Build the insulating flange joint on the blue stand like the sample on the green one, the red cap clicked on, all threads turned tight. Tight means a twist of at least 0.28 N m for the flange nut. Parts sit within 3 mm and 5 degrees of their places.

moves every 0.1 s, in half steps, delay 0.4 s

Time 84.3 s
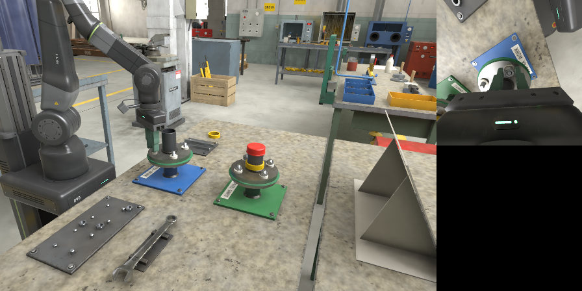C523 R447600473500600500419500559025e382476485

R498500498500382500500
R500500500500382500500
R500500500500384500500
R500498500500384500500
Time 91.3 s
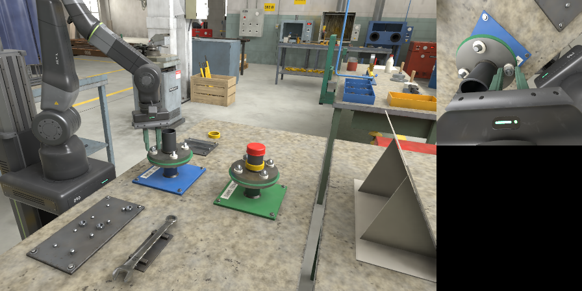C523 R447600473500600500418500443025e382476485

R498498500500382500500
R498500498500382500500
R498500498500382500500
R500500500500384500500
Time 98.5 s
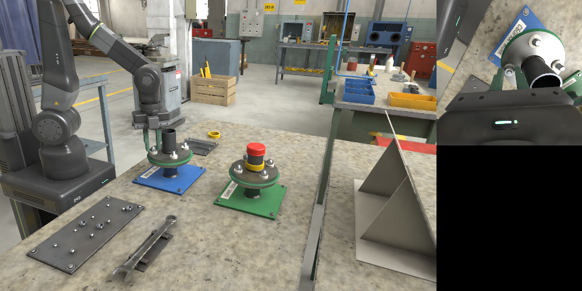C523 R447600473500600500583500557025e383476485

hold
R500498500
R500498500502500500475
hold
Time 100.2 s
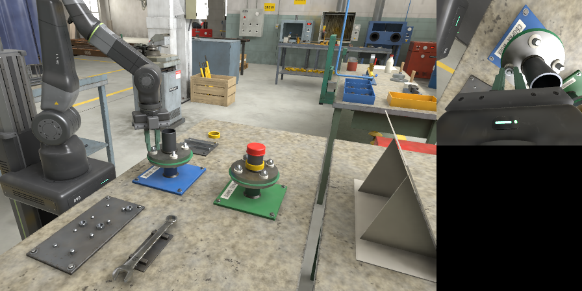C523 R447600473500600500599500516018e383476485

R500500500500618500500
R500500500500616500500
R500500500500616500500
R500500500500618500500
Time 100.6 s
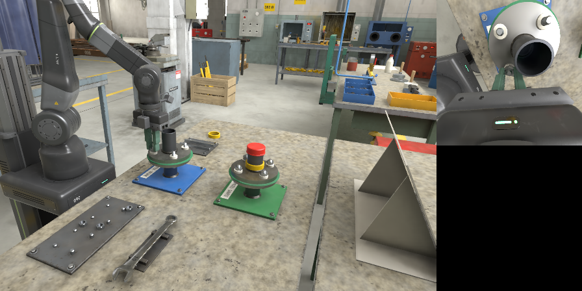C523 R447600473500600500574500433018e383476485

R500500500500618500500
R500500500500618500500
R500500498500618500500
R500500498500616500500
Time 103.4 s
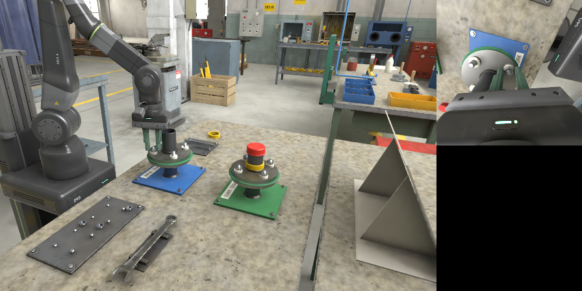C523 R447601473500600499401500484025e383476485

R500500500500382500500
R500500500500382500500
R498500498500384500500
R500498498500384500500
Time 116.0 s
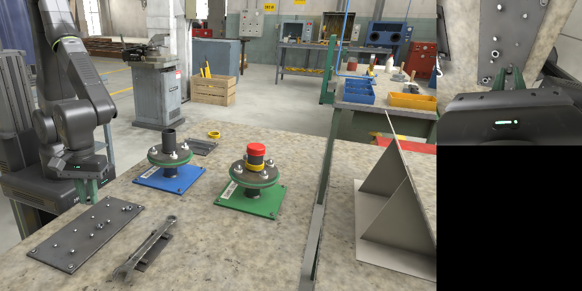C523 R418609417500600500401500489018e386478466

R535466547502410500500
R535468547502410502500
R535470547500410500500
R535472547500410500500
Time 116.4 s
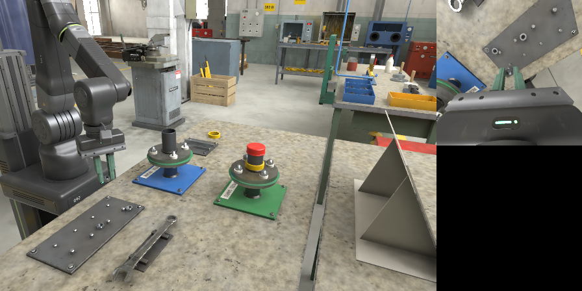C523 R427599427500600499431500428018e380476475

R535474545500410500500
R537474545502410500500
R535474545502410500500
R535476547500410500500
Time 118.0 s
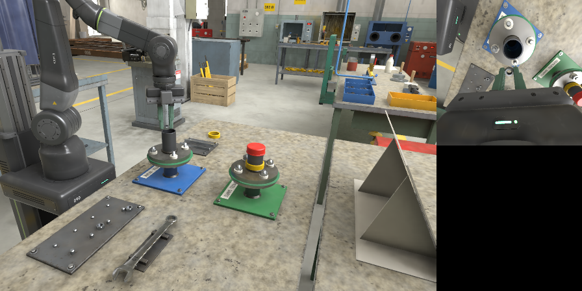C523 R463578472499600499590501544018e382476485

R513566520
R504554507
R500534500500500498500
R498518498
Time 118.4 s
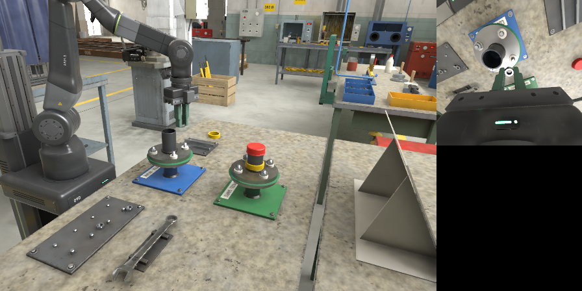C523 R472585483499600500564501577018e393479488

R498510498
R498504498
hold
R498500500
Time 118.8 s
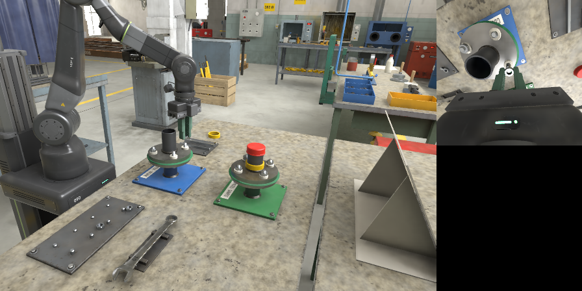C523 R473594484500600500563500577018e399480489

hold
hold
R498498498
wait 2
R498498498
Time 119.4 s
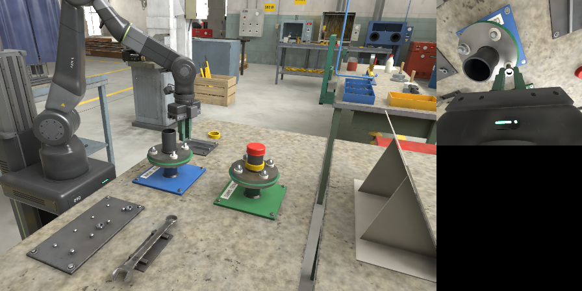C523 R472595484500600500563500577018e399480489

R497498497
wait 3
R498512500
R498522500
R498522500
R498516498
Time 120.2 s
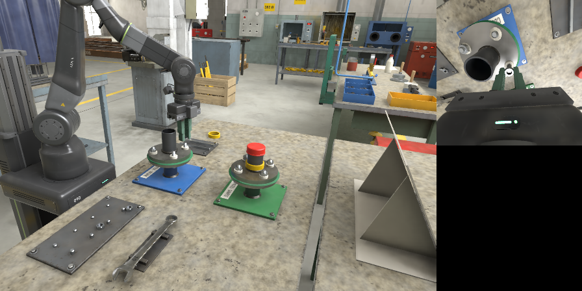C523 R472595484500600500563500577018e399480489

R498508498
hold
hold
R498504500500550500500
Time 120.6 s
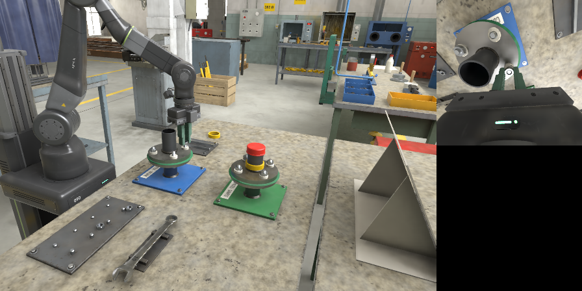C523 R472599484500600500563500577018e402481489

R498504500500598500500
R498504500500612500500
R498504500500612500500
R498504500500614500500
R498504500500614500500
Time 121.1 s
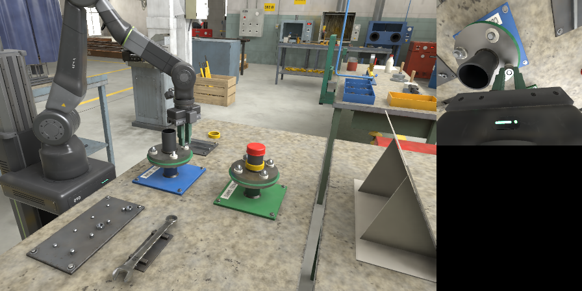C523 R472599484500600500581500559018e402481490

R498504498500614500500
R498504498500614500500
R498504498500616500500
R498504498500616500500
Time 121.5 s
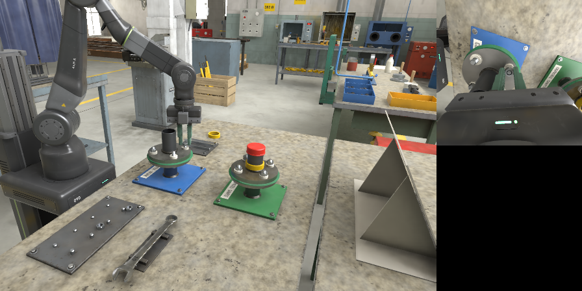C523 R472599484500600500597500477018e402481490

R498504498500614500500
R498504498500614500500
R498504498500614500500
R498504498500614500500
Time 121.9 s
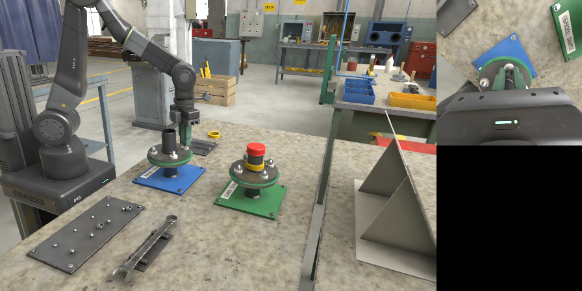C523 R473599484500600500545500411018e402481489

R498504498500614500500
R496504499500614500500
R496504499500614500500
R496504501500616500500
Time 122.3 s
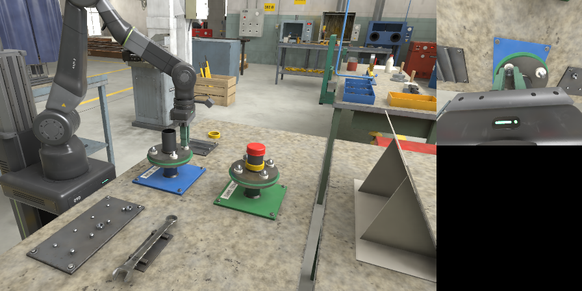C523 R473599484500600500462500407018e402481489

R496504501500616500500
R496504501500614500500
R496504501500614500500
R498504500500612500500
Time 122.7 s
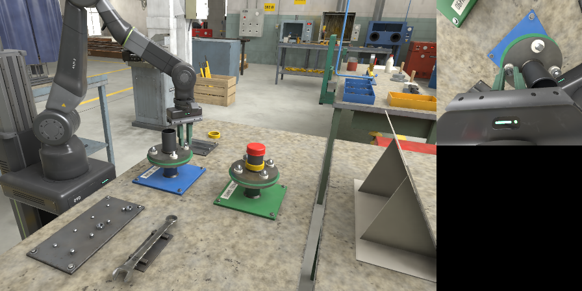C523 R472600484500600500405500469018e402481489

R498504500500600500500
R498504500500580500510
R498504500500546500507
R498502500500516500500
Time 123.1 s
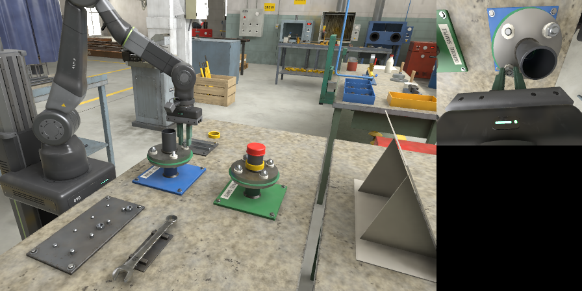C523 R472600484500600500415500552018e402481489

hold
hold
R498500498
R498500498500492500500
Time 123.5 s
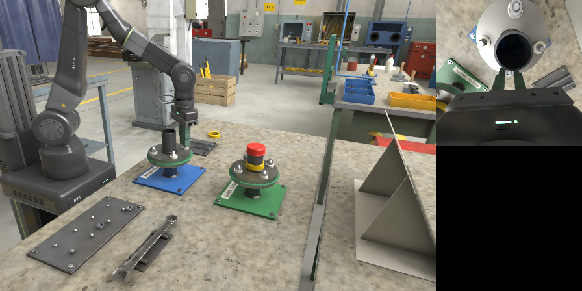C523 R472600484500600500448500586018e402481489

R500498500500452500500
R500496500500406500500
R498496500500386500500
R498498500500384500500
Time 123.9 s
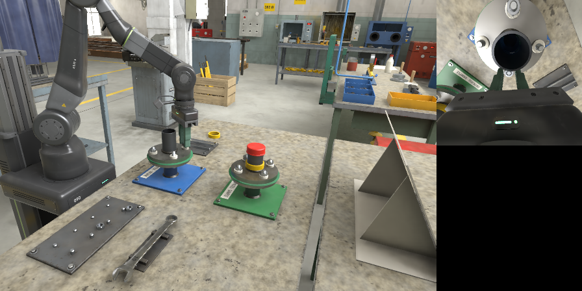C523 R472600484500600500448500585025e402481489

R498498498500382500500
R500500498500382500500
R500500498500384500500
R498500500500384500500
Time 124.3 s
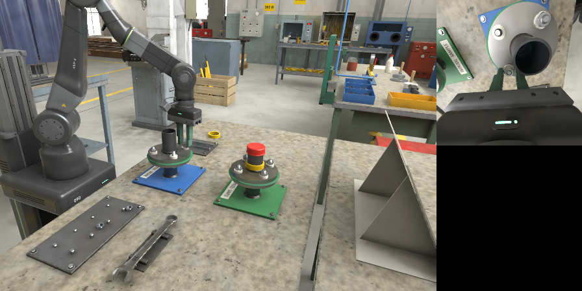C523 R472600484500600500405500532025e402481490

R498498500500382500500
R498498500500382500500
R498498498500382500500
R498500498500382500500
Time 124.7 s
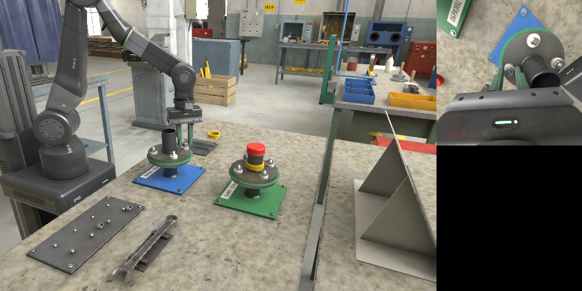C523 R472600484500600500416500446025e402481490

R498500498500384500500
R498500500500384500500
R500498500500382500500
R500498500500382500500
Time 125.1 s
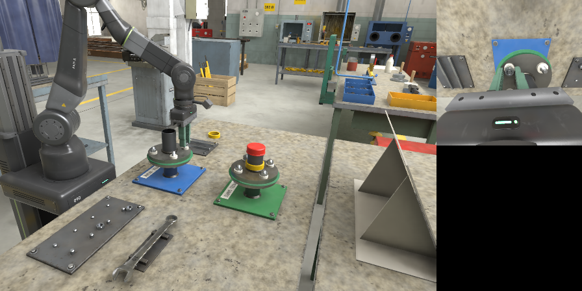C523 R472600484500600500490500400025e402481489

R498500498500384500500
R498500498500384500500
R498498498500382500500
R498498500500382500500
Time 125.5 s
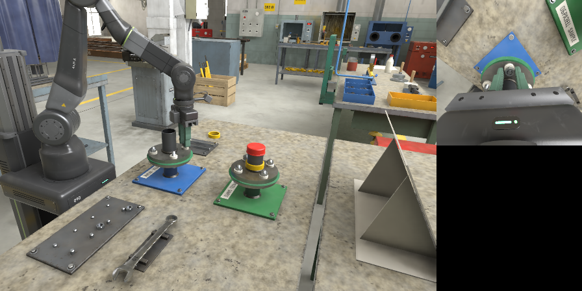C523 R472600484500600500572500430025e402481489

R498498500500382498500
R498500498500386498500
R498500498500400500500
R500500500500420500475
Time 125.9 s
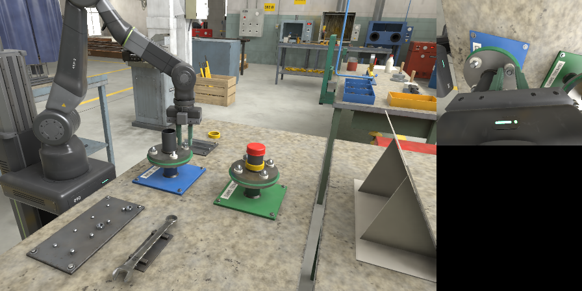C523 R472600484500600500599500512025e402481489

R500498500500454500500
hold
hold
hold
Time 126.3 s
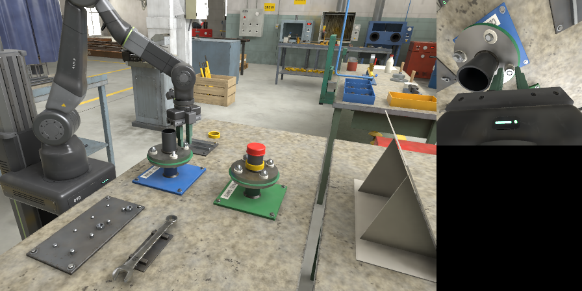C523 R472600484500600500560500580025e402481489

hold
R498500500500508500500
R498500500500550500500
R498500500500594500500
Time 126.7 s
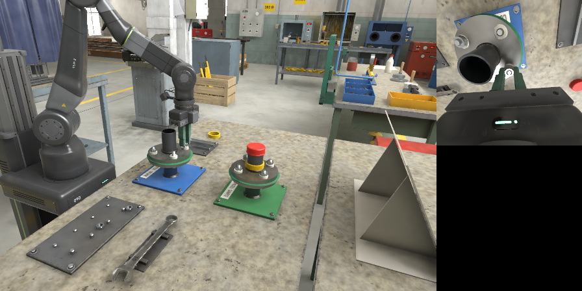C523 R472600484500600500549500587018e402481489

R498500498500612500500
R498500498500616500500
R498500498500618500500
R498500498500618500500
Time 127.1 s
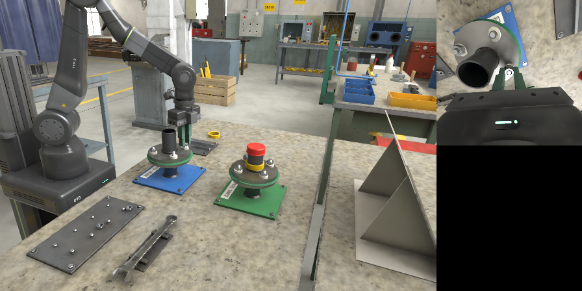C523 R472600484500600500578500563018e402481489

R498500498500618500500
R498500500500618500500
R498500500500616500500
R498500498500616500500
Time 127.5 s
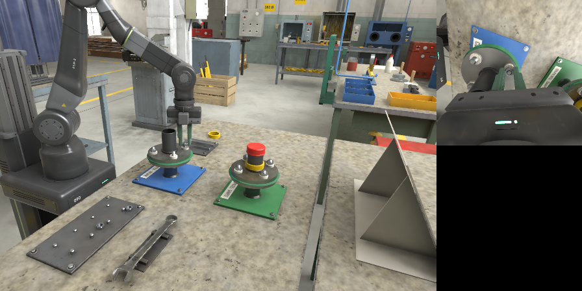C523 R472600484500600500598500479018e402481489

R498500498500618500500
R498500498500618500500
R498500500500618500500
R498500500500618500500
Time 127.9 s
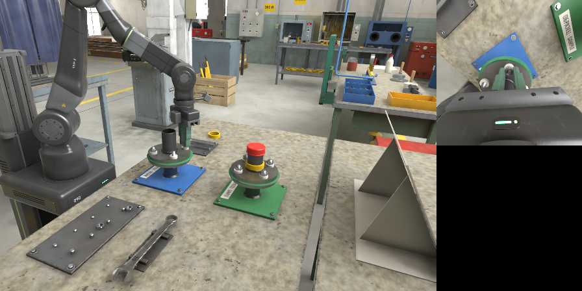C523 R472600484500600500545500411018e402481489

R498500500500616500500
R498500500500616500500
R498500500500618500500
R498500500500618500500
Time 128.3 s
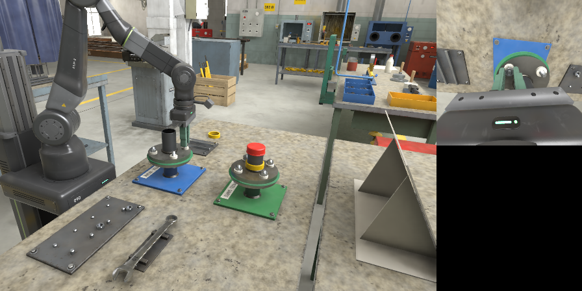C523 R472600484500600500457500410018e402481489

R498500500500618500500
R498500500500616500500
R498500500500616500500
R498500500500614500500
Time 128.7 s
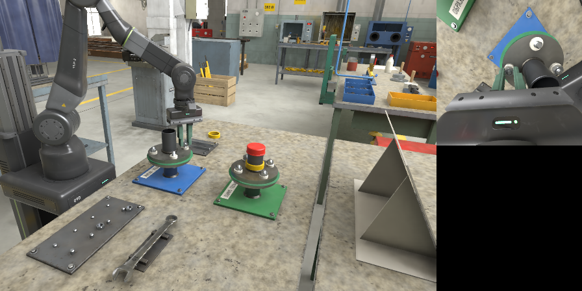C523 R472600484500600500403500477018e402481490

R498500500500602500500
R498500500500580500500
R498498500500546500500
hold
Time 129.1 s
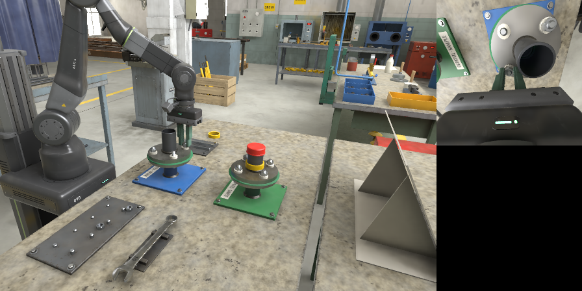C523 R472600484500600500420500561018e402481490

hold
hold
R498498500500500500510
R498498500500500500507
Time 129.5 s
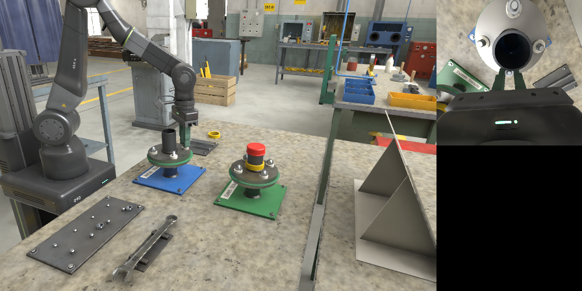C523 R472600484500600500449500586018e402481490

hold
hold
R498500498500474500500
R498500498500426500500
R498500498500392500500
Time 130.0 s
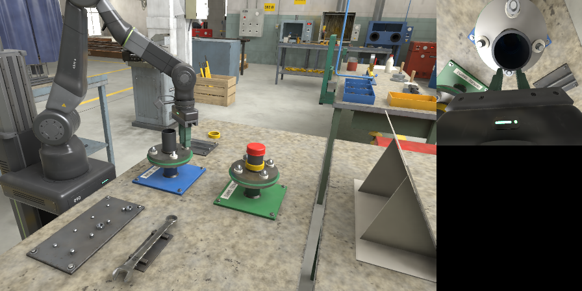C523 R472600484500600500449500586028e402481490

R500498500500384500500
R500498500502384500500
R498500498502382500500
R498500498500382500500
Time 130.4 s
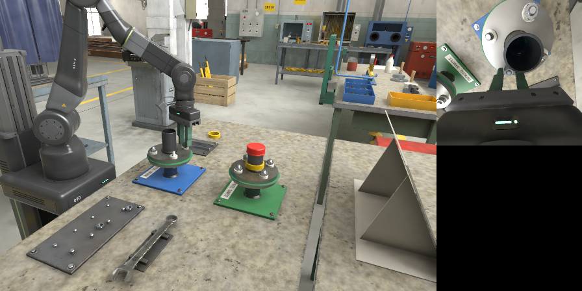C523 R472600484500600500415500552025e402481490

R498498500500382500500
R498498500500382500500
R498500498500384500500
R498500498500384500500
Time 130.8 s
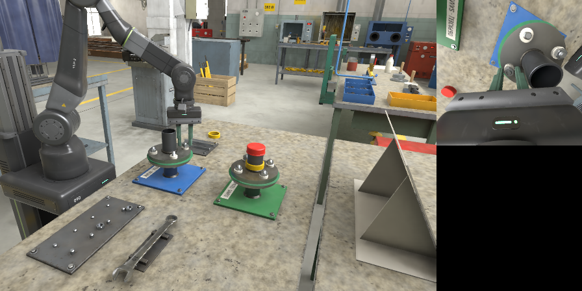C523 R472600484500600500406500466025e402481489

R500498500500382500500
R500498500500382500500
R498500498500384500500
R498500498500384500500
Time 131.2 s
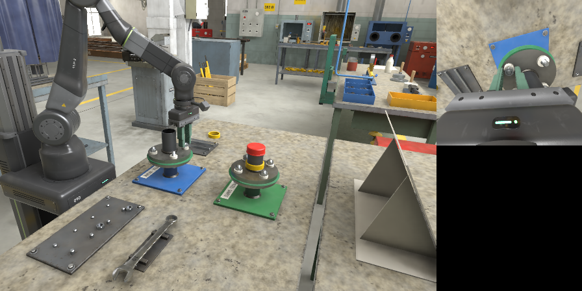C523 R472600484500600500468500405025e402481489

R498498500500382500500
R498498500500382500500
R498498498500382498500
R498500498500382498500
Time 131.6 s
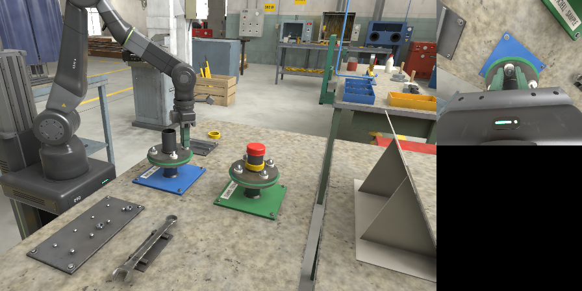C523 R472600484500600500554500416025e402481489

R498500500500384500500
R500500500500384500500
R500498498500382500500
R498498498500392500500
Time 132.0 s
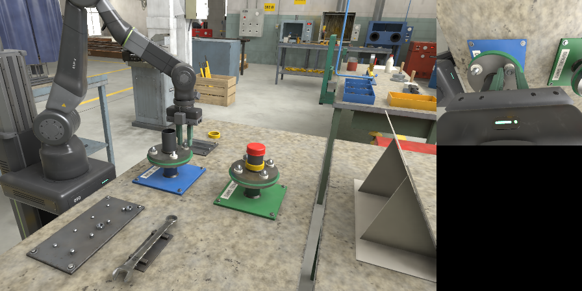C523 R472600484500600500600500490025e402481489

R498498500500408500500
R498498500500436500475
R498500498500472500500
R498500498
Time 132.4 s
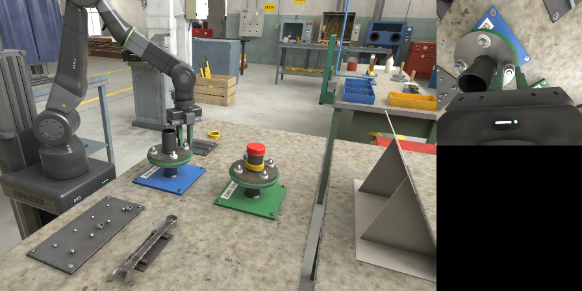C523 R472600484500600500572500570025e402481489

hold
hold
hold
R498498500500526500500
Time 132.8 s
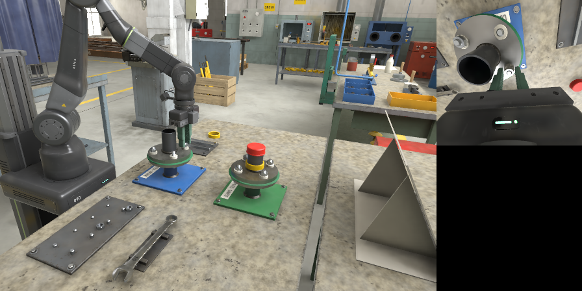C523 R472600484500600500549500587018e402481490

R498498500500574500500
R498498498500606500500
R498498498500616500500
R498498498500618500500
R498498498500618500500
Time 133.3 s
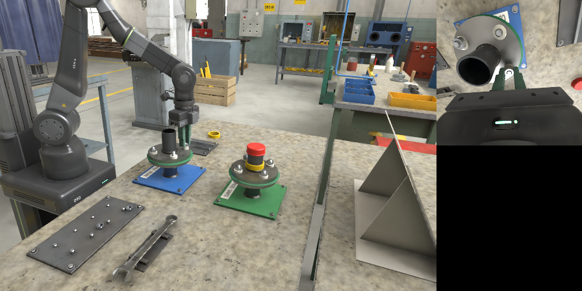C523 R472600484500600500562500578018e402481490

R498498498500618500500
R498498498500616500500
R498498498500616500500
R498498498500618500500
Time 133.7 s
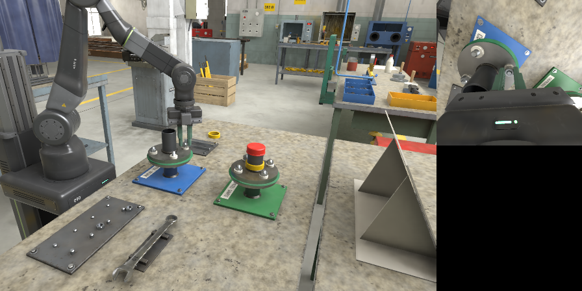C523 R472600484500600500600500501018e402481489

R498498498500618500500
R498498498500618500500
R496498499500618500500
R496498499500616500500
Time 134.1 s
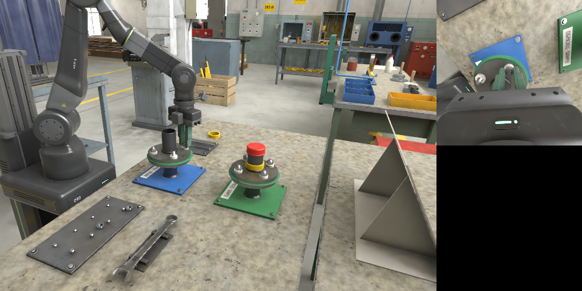C523 R472600484500600500563500423018e402481489

R496498501500616500500
R496498501500618500500
R496498501500618500500
R496498501500618500500
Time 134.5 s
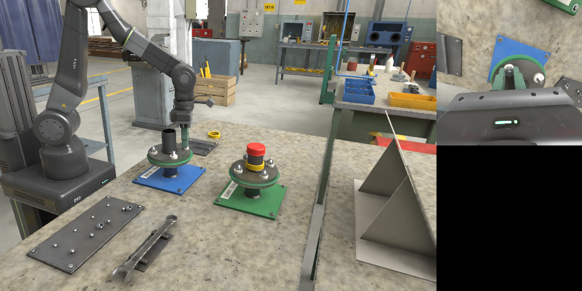C523 R473600484500600500479500402018e402481489

R498498500500616500500
R498498500500616500500
R498498500500618500500
R498498500500618500500
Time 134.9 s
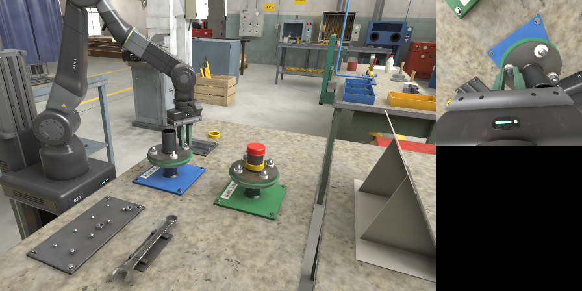C523 R472600484500600500410500456018e402481490

R498498500500608500500
R498498500500592500500
R498498500500564500510
R498498500500528500507
